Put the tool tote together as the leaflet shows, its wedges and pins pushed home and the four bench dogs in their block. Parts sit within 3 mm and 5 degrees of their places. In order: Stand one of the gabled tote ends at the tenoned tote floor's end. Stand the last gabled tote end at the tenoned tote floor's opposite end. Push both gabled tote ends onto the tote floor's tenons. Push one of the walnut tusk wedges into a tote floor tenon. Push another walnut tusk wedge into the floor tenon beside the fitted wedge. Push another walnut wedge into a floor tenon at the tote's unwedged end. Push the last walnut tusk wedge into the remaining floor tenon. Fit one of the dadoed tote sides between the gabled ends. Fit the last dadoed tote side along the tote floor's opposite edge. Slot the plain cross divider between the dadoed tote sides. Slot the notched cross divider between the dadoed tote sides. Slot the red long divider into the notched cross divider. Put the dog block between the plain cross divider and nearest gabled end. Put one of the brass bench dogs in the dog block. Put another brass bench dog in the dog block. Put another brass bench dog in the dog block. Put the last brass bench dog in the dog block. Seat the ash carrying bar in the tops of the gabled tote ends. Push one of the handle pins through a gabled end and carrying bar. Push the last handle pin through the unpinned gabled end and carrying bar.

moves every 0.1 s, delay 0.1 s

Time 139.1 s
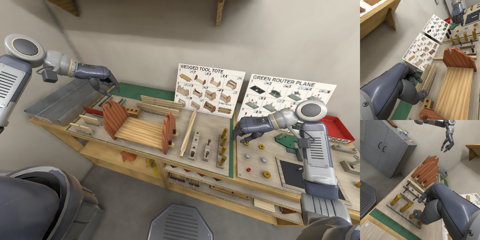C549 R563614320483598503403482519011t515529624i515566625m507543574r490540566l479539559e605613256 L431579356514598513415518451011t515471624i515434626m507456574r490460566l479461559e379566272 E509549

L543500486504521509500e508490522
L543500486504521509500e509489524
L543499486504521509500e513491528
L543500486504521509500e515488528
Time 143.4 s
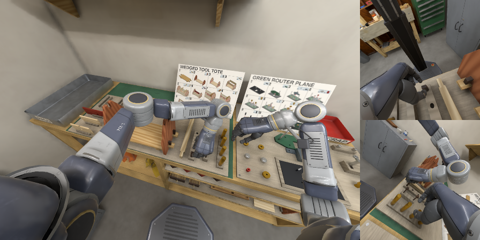C549 R563615320483598503403482519011t515529624i515566625m507543574r490540566l479539559e604614256 L516636317474596513518491598011t515471624i515434626m507456574r490460566l479461559e465572322 E509549

L499512498
L499507499
hold
hold
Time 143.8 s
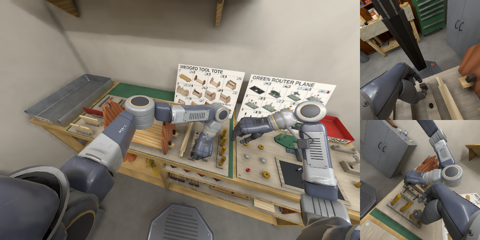C549 R563615320483598503403482519011t515529624i515566625m507543574r490540566l479539559e604614255 L516641317474596513518491598011t515471624i515434626m507456574r490460566l479461559e466575322 E509549

Lt500497501i500505500
hold
Lt500496500i501506500
Lt500494500i501506500
Lt500494500i501506500
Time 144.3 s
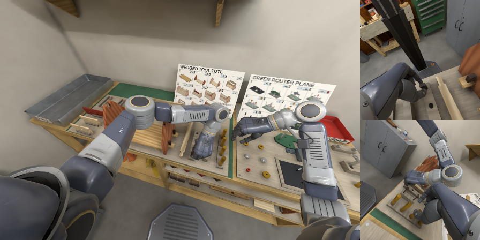C549 R563615320483598503403482519011t515529624i515566625m507543574r490540566l479539559e604614256 L516641317474596513518491598006t515469625i516439626m507456574r490460566l479461559e466575322 E509549

Li501506500
Lt500498499i500503499
Lt501494497i501507497m500500499r500500499
Lt501489496i501510496m500500497r500500497l500500497
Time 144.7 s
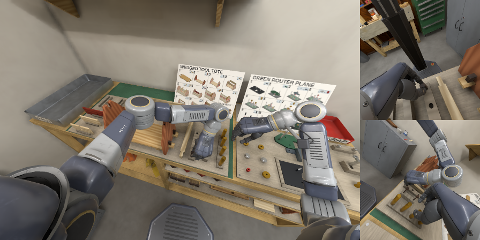C549 R563615320483598503403482519011t515529624i515566625m507543574r490540566l479539559e604614256 L516641317474596513518491598001t515466625i516443626m506456574r490460566l479461559e466575322 E509549

Lt501488496i502511496
Lm500500497r500500497
Li502511496m500500497r500500497l501499498
Lm500500497l501499498
